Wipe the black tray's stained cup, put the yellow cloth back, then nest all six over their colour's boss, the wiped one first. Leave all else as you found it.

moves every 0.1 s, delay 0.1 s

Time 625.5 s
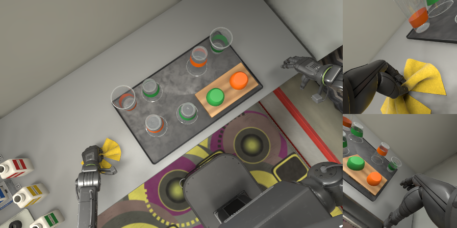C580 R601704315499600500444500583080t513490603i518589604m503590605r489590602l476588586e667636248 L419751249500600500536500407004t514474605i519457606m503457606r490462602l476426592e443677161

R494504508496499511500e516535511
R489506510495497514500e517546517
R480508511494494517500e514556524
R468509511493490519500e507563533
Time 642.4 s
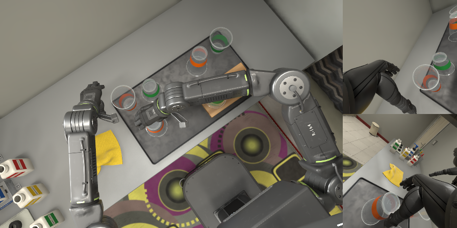C580 R477709277500600500407500464080t512491603i518588605m503588605r489589602l476587586e572656292 L437696293500600500514500401081t513511603i517411604m503410605r490410602l476412586e451659196

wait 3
R502511499t500502501i500498501m500498500r500497500l500499501
R502522499
R502531500
R501533500
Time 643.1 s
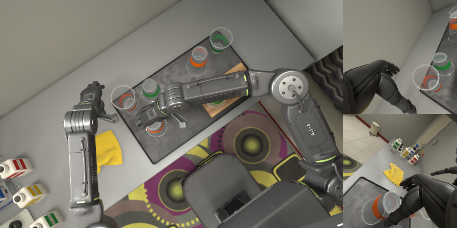C580 R478712277500600500407500464080t512492604i518586605m503586605r490586602l476586587e572657292 L437696293500600500514500401081t513511603i517411604m503410605r490410602l476412586e451658196

R501531500
R501525499e495511500
R502516499
R502508499 L502500499
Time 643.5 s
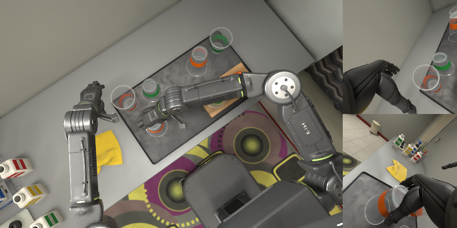C580 R477722277500600500407500464080t513493604i518586605m503586605r490586602l477585588e571663293 L437696293500600500514500401081t513511603i517411604m503410605r490410602l476412586e451659196

hold
hold
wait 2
Rt500503500i500498500m500497500r500498500l500497501
Rt500505500i500496500m500495500r500496500l500496502
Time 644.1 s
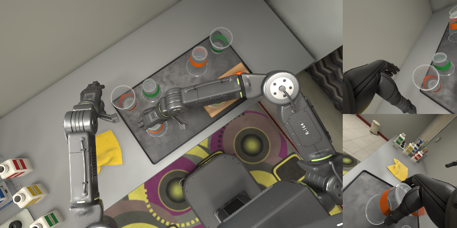C580 R478725277500600500407500464080t513493604i518586605m503586605r490586602l477585588e570663293 L437696293500600500514500401081t513511603i517411604m503410605r490410602l476412586e451659196

Rt500505500i500496500m500495500r500496500l500495502
Rt500505500i500496500m500495500r500496500l500495502
Rt500505500i500496500m500495500r500496500l500495502
Rt500505500i500496500m500495500r500496500l500495501
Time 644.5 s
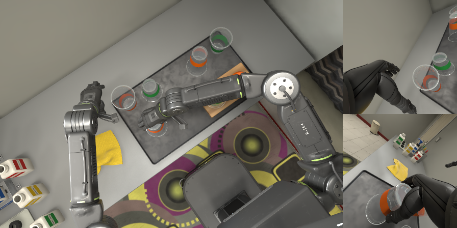C580 R478725277500600500407500464069t513499605i518581606m503580605r490581602l477577591e570663293 L437696293500600500514500401081t513511603i517411604m503410605r490410602l476412586e451659196

Rt500505500i500496500m500495500r500496500l500496500
Rt500505500i500496500m500495500r500496500l500497500
Rt499500500i500496500m499500500r500496500l500497500
Rt500501500i500501500m500500499r500495500
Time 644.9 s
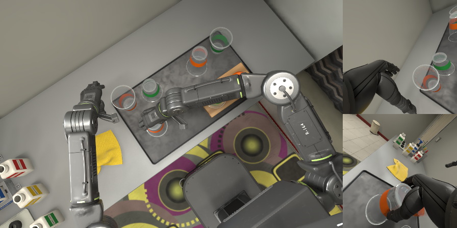C580 R478725277500600500407500464060t513503604i518576605m503576605r490576602l477571592e570663293 L437696293500600500514500401081t513511603i517411604m503410605r490410602l476412586e451659196

Rt500506500i500499500m500499500l500502500
Rt501508500i500498500m500498500
Ri500497500
Ri500496500m500496500r500498500
